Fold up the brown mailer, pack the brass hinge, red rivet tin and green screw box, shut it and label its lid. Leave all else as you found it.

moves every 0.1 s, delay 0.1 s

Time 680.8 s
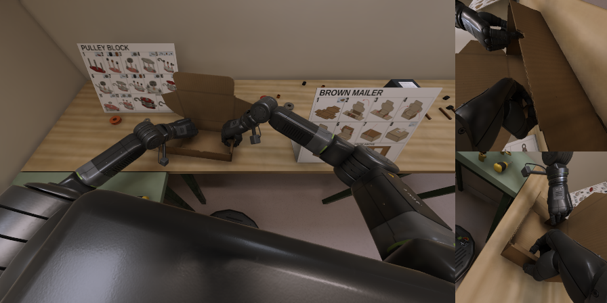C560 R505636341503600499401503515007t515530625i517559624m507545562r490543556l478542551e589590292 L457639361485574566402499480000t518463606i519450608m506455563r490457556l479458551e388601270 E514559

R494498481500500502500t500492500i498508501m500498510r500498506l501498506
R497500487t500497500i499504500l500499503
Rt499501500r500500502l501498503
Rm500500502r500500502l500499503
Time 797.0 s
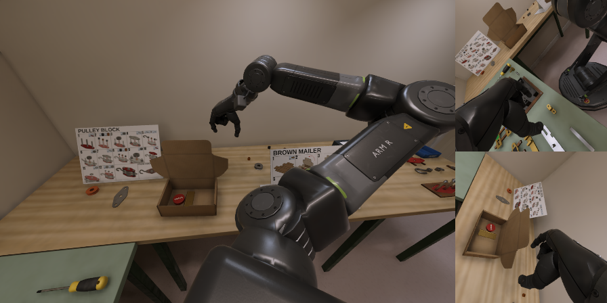C536 R499562372507598520407499537045t515506624i515587625m507543574r490541566l478539559e586526321 L410625178500600499477500403040t515491624i515415625m507457574r490460566l479461559e460601115 E434535

hold
hold
hold
hold
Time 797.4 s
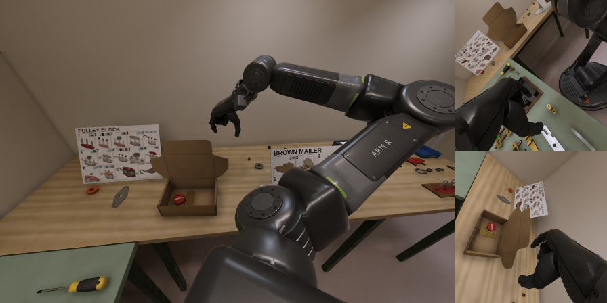C536 R500562372508598519407500537045t515506624i515587625m507543574r490541566l478539559e587526321 L410625178500600499477500403040t515491624i515415625m507457574r490460566l479461559e460601115 E434535

B498498500
B494495499
B491491498
B488488498
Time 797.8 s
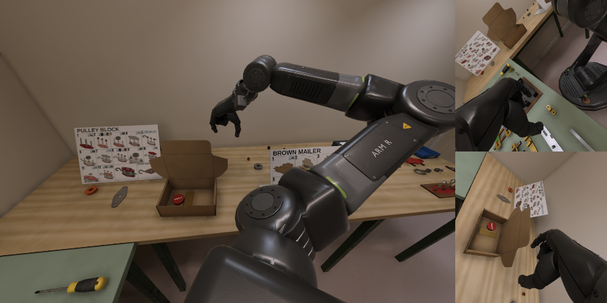C536 R500562372508598520407500537045t515506624i515587625m507543574r490541566l478539559e587526321 L411625178501600500477500403040t515491624i515415625m507457574r490460566l479461559e461601115 E434535

B484486497
B481483497
B479480496
B476477496
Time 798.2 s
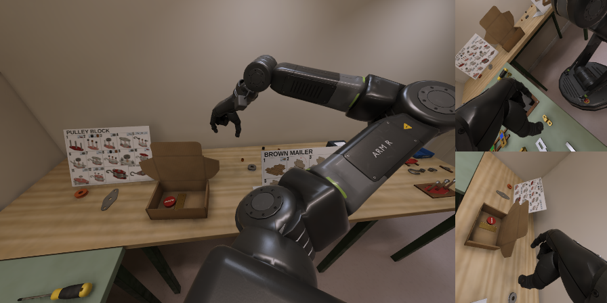C536 R500562372508598520407500537045t515506624i515587625m507543574r490541566l478539559e586526320 L411625178500600500477500403040t515491624i515415625m507457574r490460566l479461559e460601114 E434535

B473475495
B470473494
B467470494
B464467493
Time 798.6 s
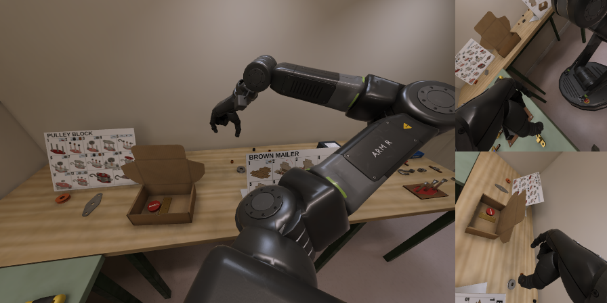C536 R500562372508598519407500537045t515506624i515587625m507543574r490541566l478539559e585526320 L411625178500600499477500403040t515491624i515415625m507457574r490460566l479461559e459601114 E434535

B462465493
B460463492
B457461493
B455459492
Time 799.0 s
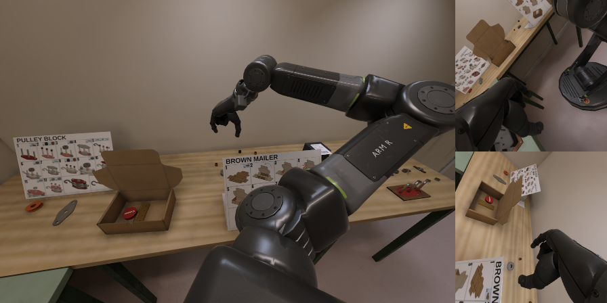C536 R500562372508598520407500537045t515506624i515587625m507543574r490541566l478539559e584526320 L410625178500600500477500403040t515491624i515415625m507457574r490460566l479461559e458601114 E434535

B453457492
B452456491
B450454491
B448452490
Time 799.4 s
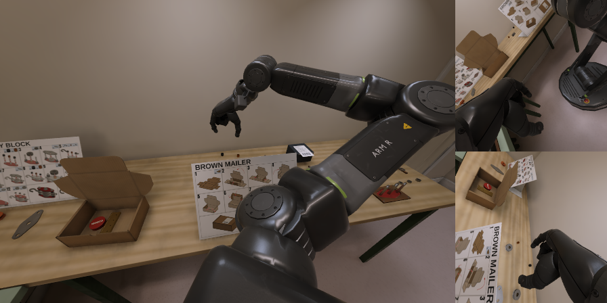C536 R500562372508598519407500537045t515506624i515587625m507543574r490541566l478539559e583526320 L410625178500600499477500403040t515491624i515415625m507457574r490460566l479461559e458601114 E434535

B447451490
B446451490
B444449490
B444449490
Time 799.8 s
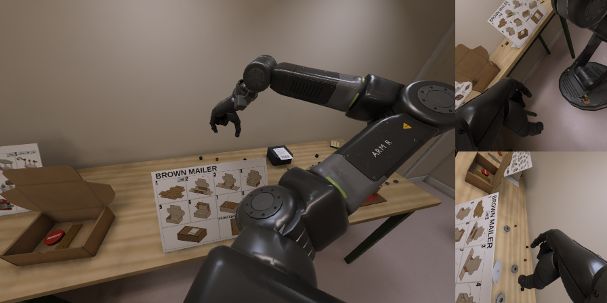C536 R500563372508598519407500537045t515506624i515587625m507543574r490541566l478539559e583526320 L410625178500600499477500403040t515491624i515415625m507457574r490460566l479461559e457601113 E434535

B443448490
B443447490
B442447489
B442447489
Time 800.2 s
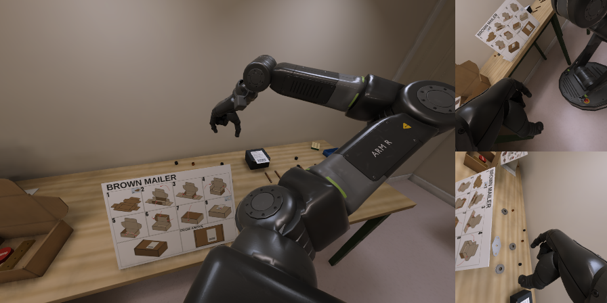C536 R500562372508598519407500537045t515506624i515587625m507543574r490541566l478539559e582526320 L410625178500600499477500403040t515491624i515415625m507457574r490460566l479461559e457601113 E434535

B442447489
B443448490
B443448490
B443448490
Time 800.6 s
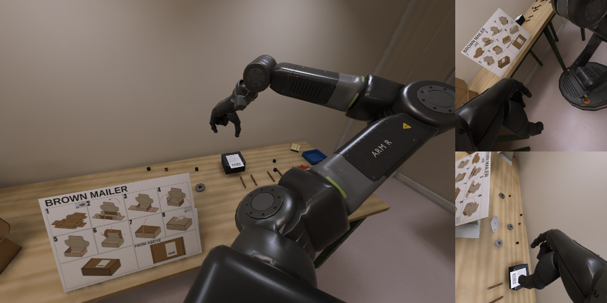C536 R500563372508598519407500537045t515506624i515587625m507543574r490541566l478539559e582526320 L410625178500600499477499403040t515491624i515415625m507457574r490460566l479461559e457601113 E434535

B445450490
B445450490
R498499500 B447451490
B448452490
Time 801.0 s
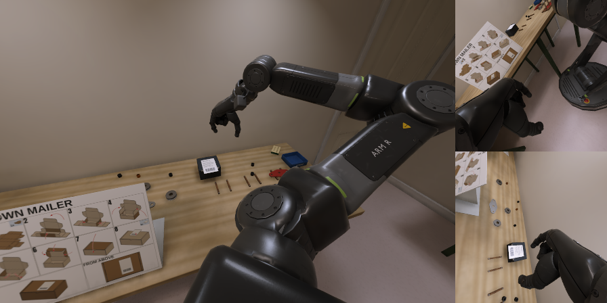C536 R500563372508598519407500537045t515506624i515587625m507543574r490541566l478539559e582526320 L410625178500600499477500403040t515491624i515415625m507457574r490460566l479461559e457601113 E434535

B449453490
B451455491
B453457492
B455458492
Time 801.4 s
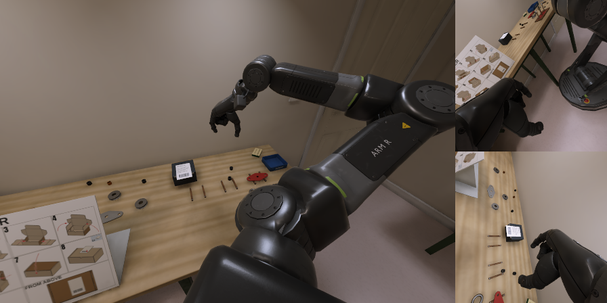C536 R499563372508598519407500537045t515506624i515587625m507543574r490541566l478539559e582526320 L410625177500600499477499403040t515491624i515415625m507457574r490460566l479461559e457601113 E434535

B457460492
B459463492
B461465493
B464467493
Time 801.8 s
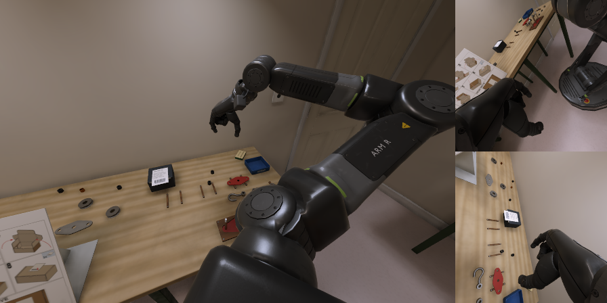C536 R499563372508598519407500537045t515506624i515587625m507543574r490541566l478539559e583526320 L410625177500600499477499403040t515491624i515415625m507457574r490460566l479461559e457601113 E434535

B466469494
B470472494
B472474495
B475477496
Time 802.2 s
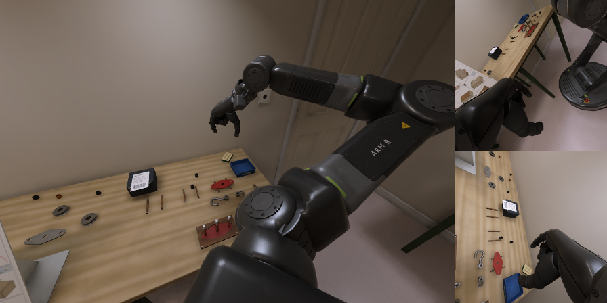C536 R499563372508598519407500537045t515506624i515587625m507543574r490541566l478539559e584526321 L410625178500600499477499403040t515491624i515415625m507457574r490460566l479461559e458601114 E434535

B478480496
B481482496
B484485497
B487488498
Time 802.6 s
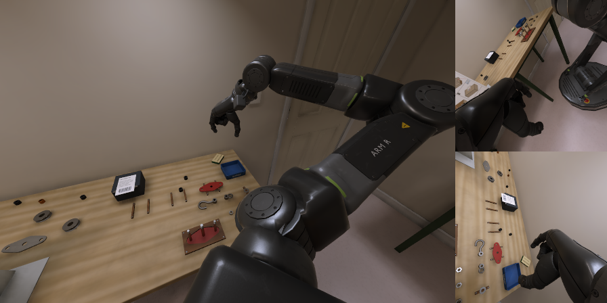C536 R499563372508598519407500537045t515506624i515587625m507543574r490541566l478539559e586526321 L410625178500600499477499403040t515491624i515415625m507457574r490460566l479461559e460601115 E434535

B490491498
B494494499
B497497500
hold
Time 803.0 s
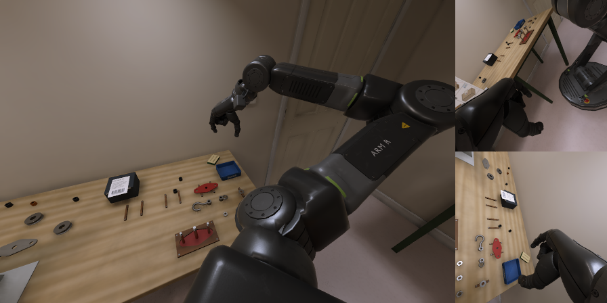C536 R499563372508598519407500537045t515506624i515587625m507543574r490541566l478539559e585526321 L410625178500600499477499403040t515491624i515415625m507457574r490460566l479461559e459601115 E434535

hold
hold
hold
hold
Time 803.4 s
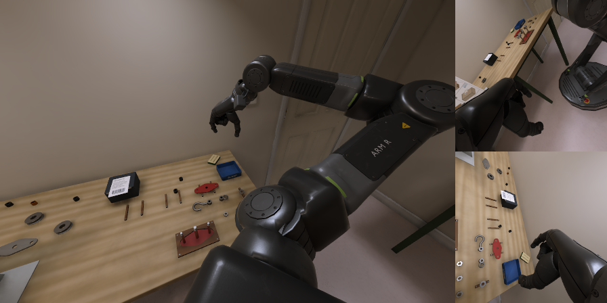C536 R500562372508598519407500537045t515506624i515587625m507543574r490541566l478539559e587526321 L410625178500600499477500403040t515491624i515415625m507457574r490460566l479461559e460601115 E434535

hold
hold
hold
R493517521t500497500i500503500
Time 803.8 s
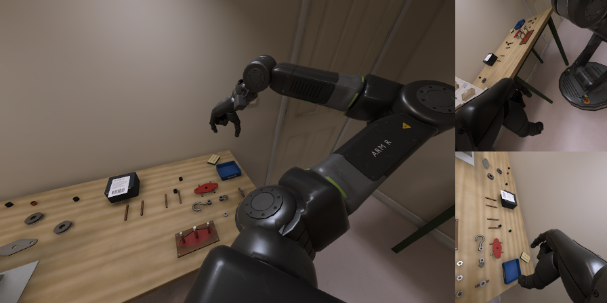C536 R500562372508598519407500537045t515506624i515587625m507543574r490541566l478539559e586526321 L410625178500600499477500403040t515491624i515415625m507457574r490460566l479461559e460601115 E434535

R487534542
R484545555
R484545557
R484545556
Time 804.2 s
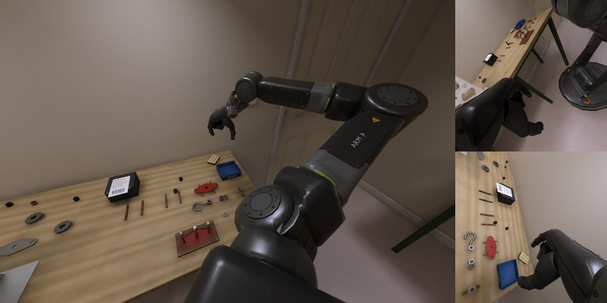C536 R495575388508598519407500537049t515503624i515590625m507543574r490541566l478539559e582529331 L410625178500600500477500403040t515491624i515415625m507457574r490460566l479461559e460601115 E434535

R485543554
R485543554
R484544555
R484544554501499500500
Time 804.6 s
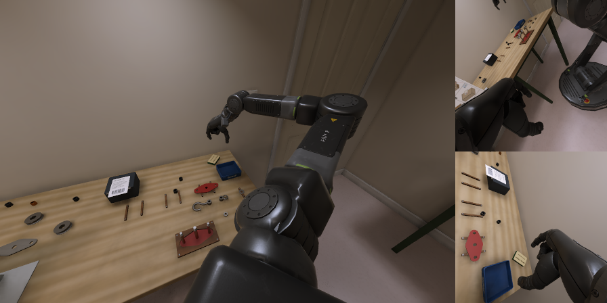C536 R489593410508598519407500537049t515503624i515590625m507543574r490541566l478539559e571537345 L410625177500600499477500403040t515491624i515415625m507457574r490460566l479461559e460601115 E434535

R484544554
R484544555
R484545554
R485545549
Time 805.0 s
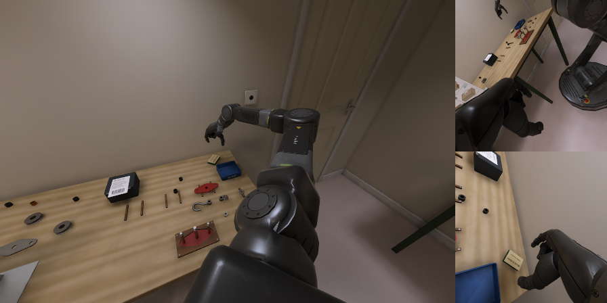C536 R483611431508598519407500536049t515503624i515590625m507543574r490541566l478539559e556550357 L410625177500600499477500403040t515491624i515415625m507457574r490460566l479461559e461601114 E434535

R487546542
R491550529
R494553516
R498538506
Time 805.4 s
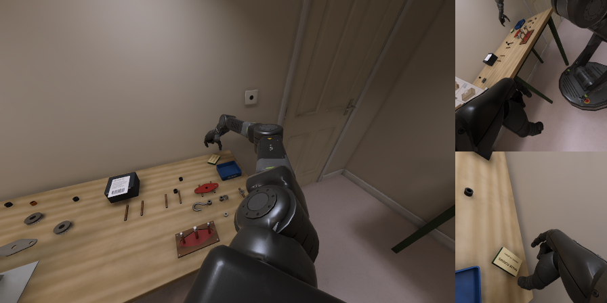C536 R479631446508598519407500536049t515503624i515590625m507543574r490541566l478539559e536566364 L411625177500600499477499403040t515491624i515415625m507457574r490460566l479461559e461601114 E434535

hold
R500500500
hold
hold
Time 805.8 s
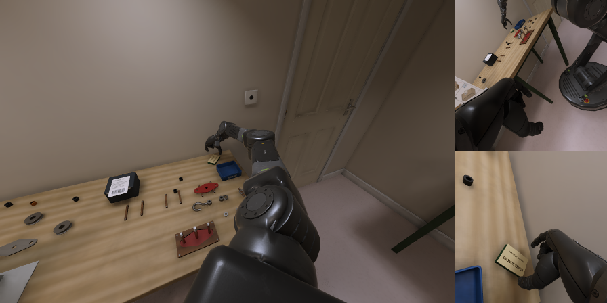C536 R479638447508598520407500537049t515503624i515590625m507543574r490541566l478539559e530571364 L410625177500600499477500403040t515491624i515415625m507457574r490460566l479461559e461601114 E434535

hold
hold
R498498499
R498498499
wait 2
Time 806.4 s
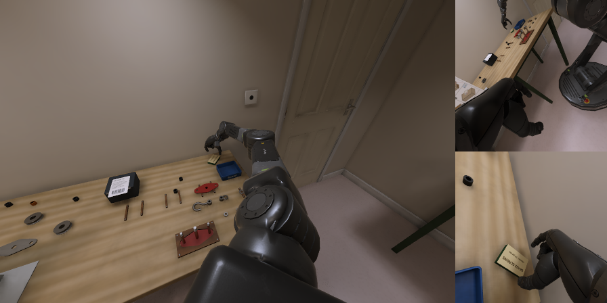C536 R479638447508598520407500537049t515503624i515590625m507543574r490541566l478539559e530571364 L410625177500600499477499403040t515491624i515415625m507457574r490460566l479461559e461601114 E434535

R498511498
R498523497
R498530496
R499526498500500500500
